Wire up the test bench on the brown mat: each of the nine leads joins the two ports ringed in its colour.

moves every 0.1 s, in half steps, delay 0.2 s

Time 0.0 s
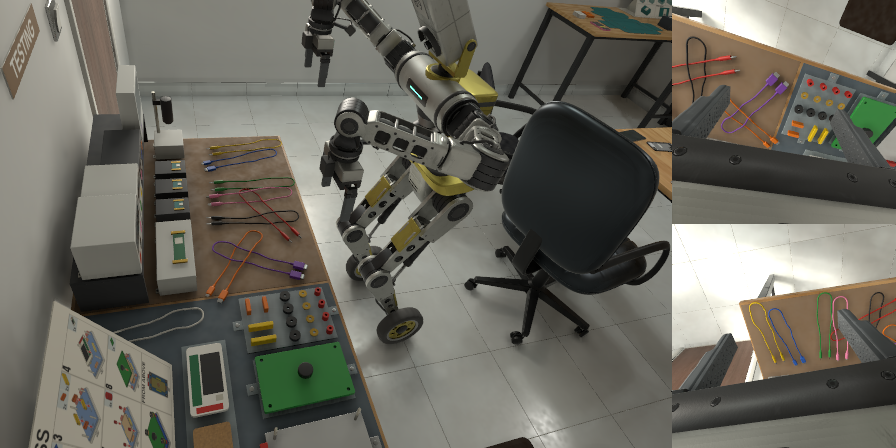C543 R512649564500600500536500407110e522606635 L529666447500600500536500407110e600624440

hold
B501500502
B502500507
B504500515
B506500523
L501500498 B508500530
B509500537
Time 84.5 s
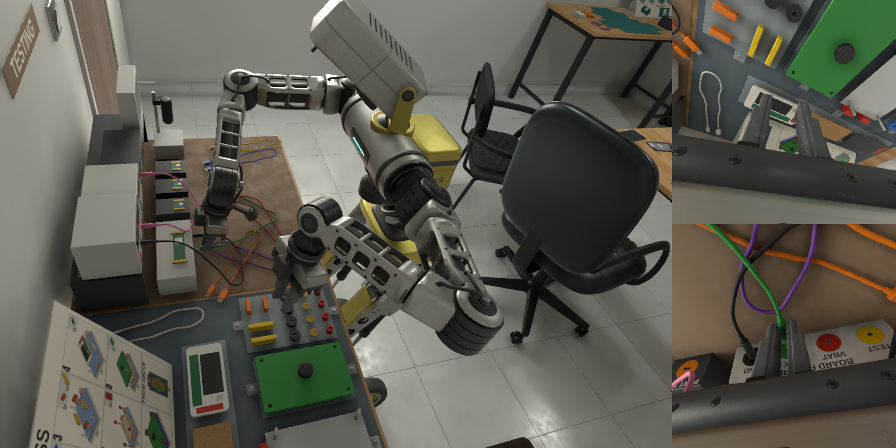C543 R454719449479597493529500404009e465646523 L505681385478597486554500416026e577636353

R488500496
R486500497
R482500495
R482500495
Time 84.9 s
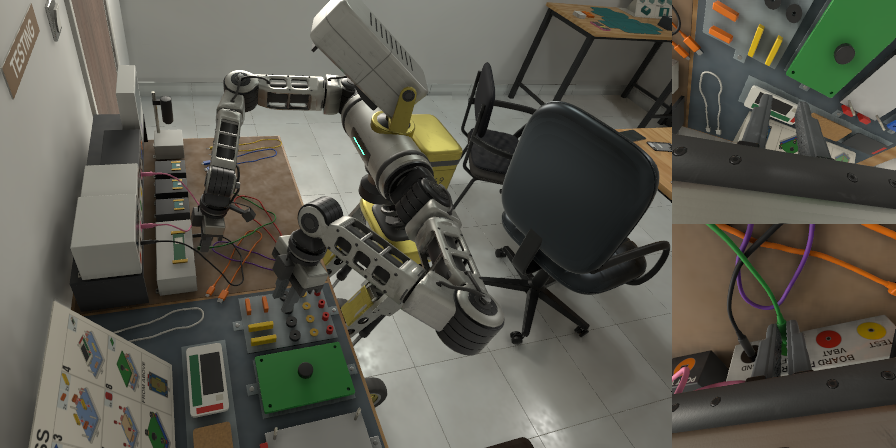C543 R453719449479598494528500404009e465646522 L505681385478597486554500416026e577636353

R480500495
R476498493
R472498491
R470498491
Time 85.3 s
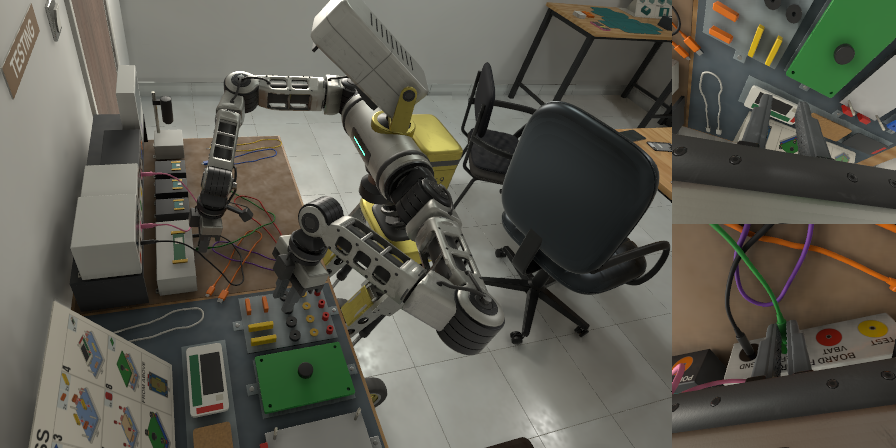C543 R452719449481598495528500404009e465647521 L506681385478597486554500416026e577636353

R466498489
R464498489
R466498489
hold
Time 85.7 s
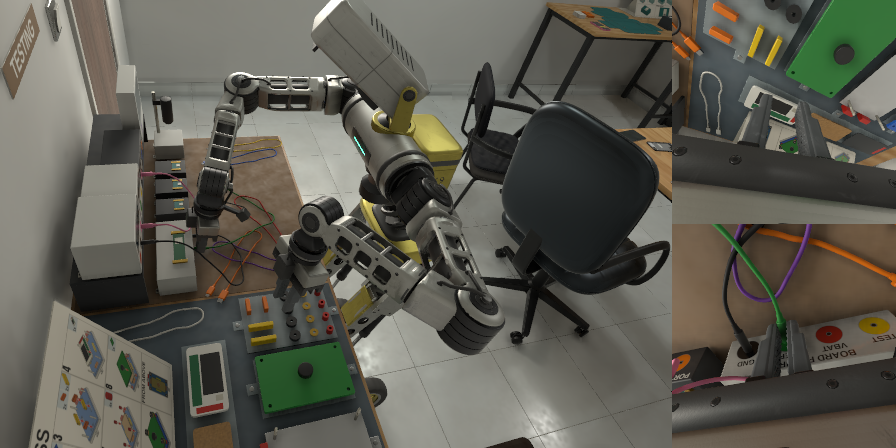C543 R450719448482598495528501404009e465647520 L506681385478597486554500416026e577636353

R498502498500500500500
hold
hold
hold
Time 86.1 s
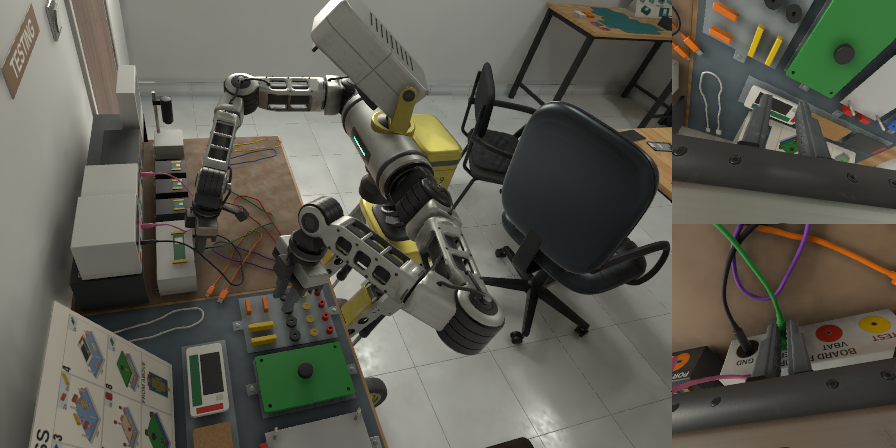C543 R450719448483599496528501404009e465647520 L505681385478597486554500416026e577636353

hold
hold
R500500500500500500500
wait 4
R500500500500500500513
hold
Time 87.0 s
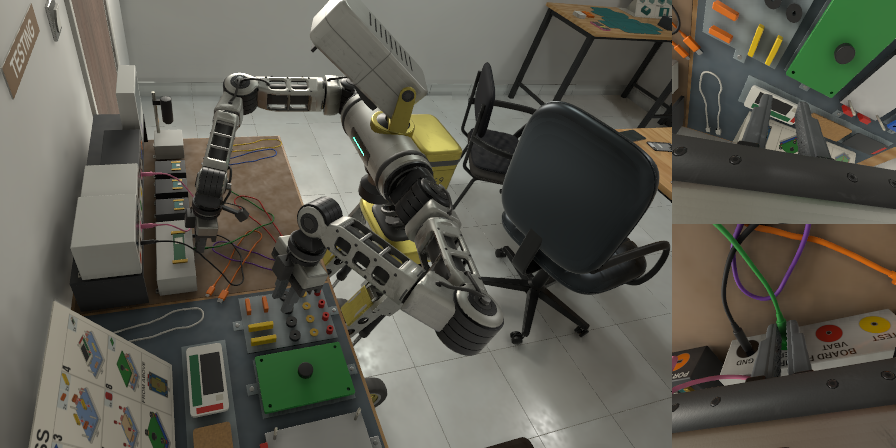C543 R450719448483598496528501404009e465647520 L505681385478597486554500416026e577636353

hold
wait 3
R504488502
R510470502
R512438504498506502500
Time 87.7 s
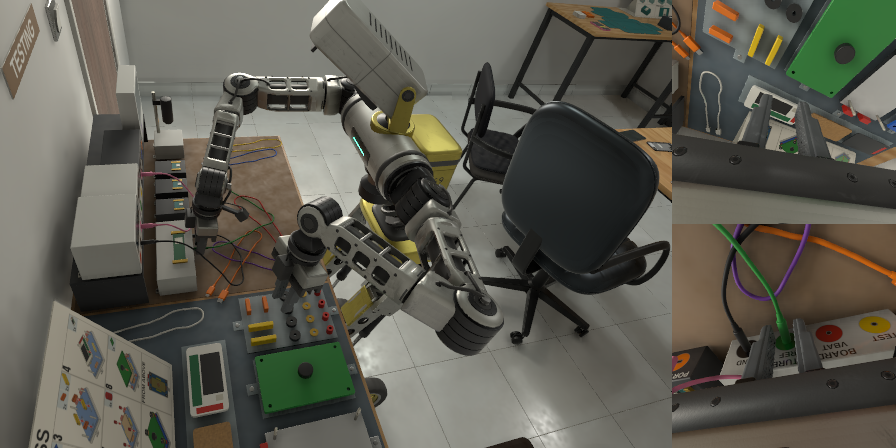C543 R450719448483598496528501404022e465647520 L505681385478597486554500416026e577636353

R512412504498514502500
R506398508500522502500
R503402518500526502500
R496426542500528504500
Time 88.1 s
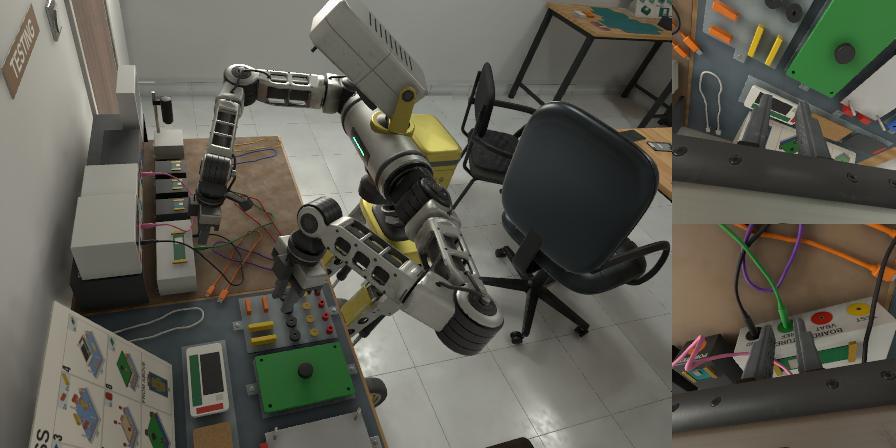C543 R452707449482598496523500403022e465640522 L505681385478597486554500416026e577636353

R493454570500528504500
R490482594500528504500
R490500606500526504500
R490508612500526504500
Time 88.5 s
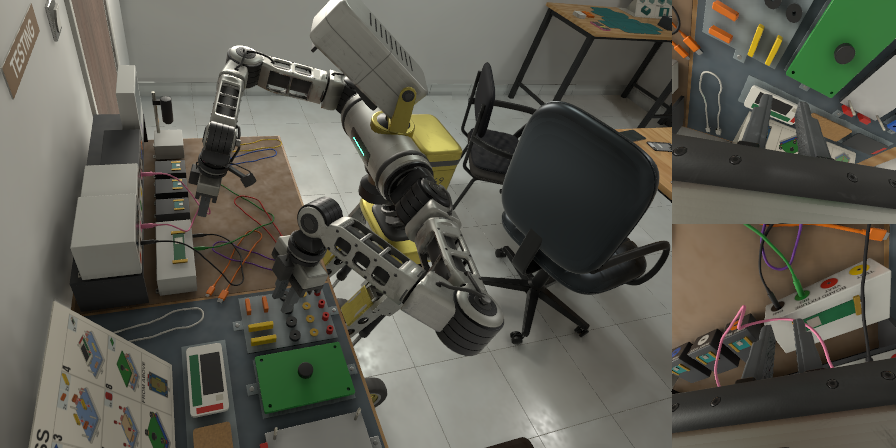C543 R452691458479598500504501400022e465632530 L505681385478597486554500416026e577636353

R491508614500526504500
R489508615502526504500
R488508613502526504500e532502593
R488508613502526504500e538504589
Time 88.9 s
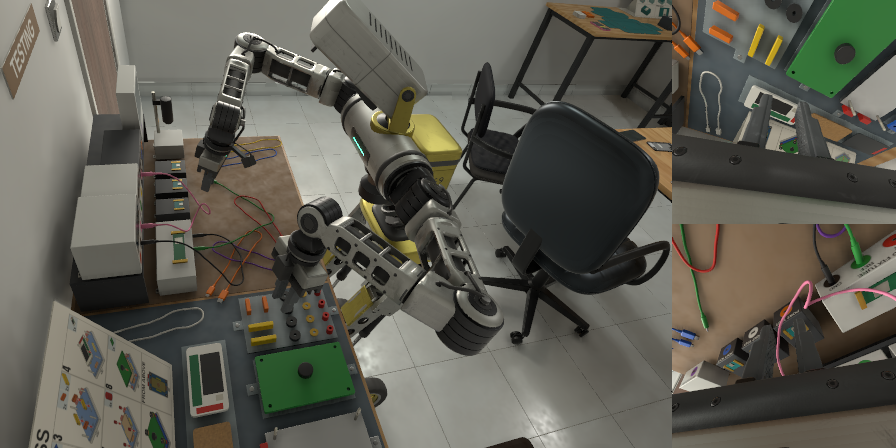C543 R450692481476597504484500401022e467632551 L505681385478597486554500416026e577636353

R490510610502528504500e544508588
R490524602502528504500
R491540588502528504500
R494564560502528502500
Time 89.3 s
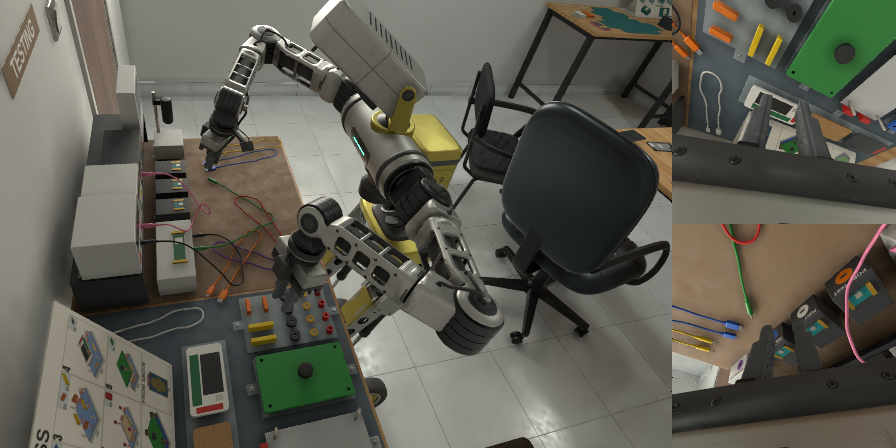C543 R448694505474596509465500406022e475633571 L505681385478597486554500416026e577636353

R497576532502526504500
R500566512502518502500
R500544502502510502500
R500520500
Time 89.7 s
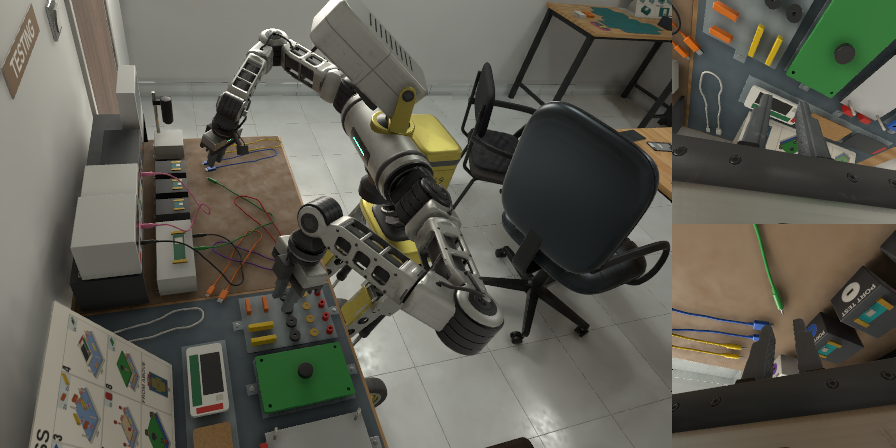C543 R446708519474595516445500416022e479640578 L505681385478597486554500416026e577637353

R500506498500502500500
R500500498
hold
R500502500500498500500
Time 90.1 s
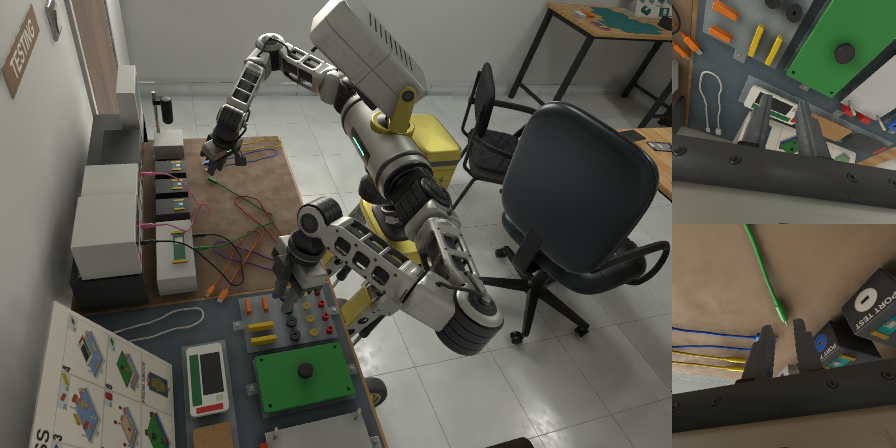C543 R446712519474595518443500418022e479641577 L505681385478597486554500416026e577637353

R496510504500494500500
R494522508500490500500
R490536512500486500500
R490546512500484500500
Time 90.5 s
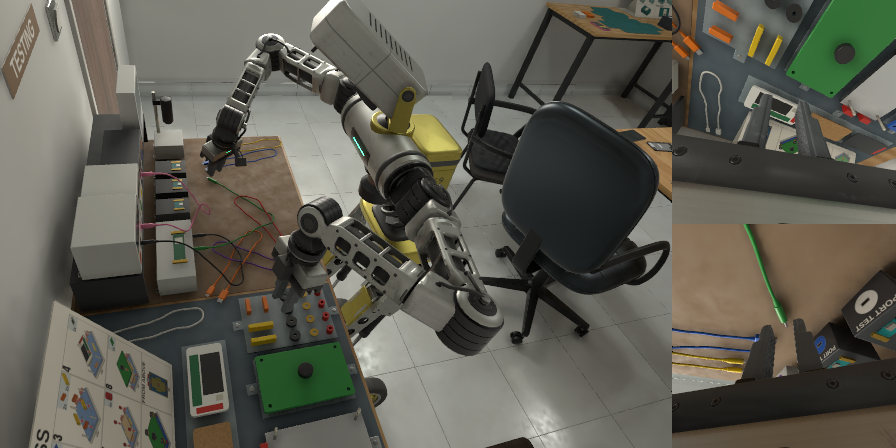C543 R446713519474595517445500417022e479642577 L505681385478597486554500416026e577637353

R494542508
R498534502
R500518498
hold
